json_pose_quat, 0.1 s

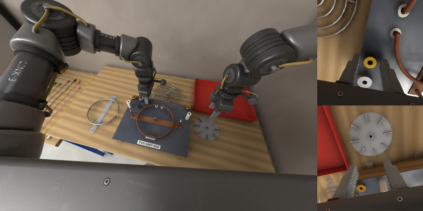R 396 -235 161, 0 0 -100, -98 18 0, 48. L 505 84 93, 0 0 -100, -98 18 0, 38. Base. Head 3 55. Camera 122 3 583, 57 3 -82, 5 -100 0
{"right": {"position": [0.396, -0.235, 0.161], "rotation": [0.002, 0.641, -0.768, -0.001], "gripper": 0.048}, "left": {"position": [0.505, 0.084, 0.093], "rotation": [0.000, 0.641, -0.767, -0.001], "gripper": 0.038}, "base": [0.000, 0.000, 0.000], "head": [0.052, 0.962]}

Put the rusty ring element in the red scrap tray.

{"right": {"position": [0.393, -0.200, 0.162]}, "left": {"position": [0.504, 0.091, 0.127], "rotation": [-0.003, 0.625, -0.781, 0.001]}}
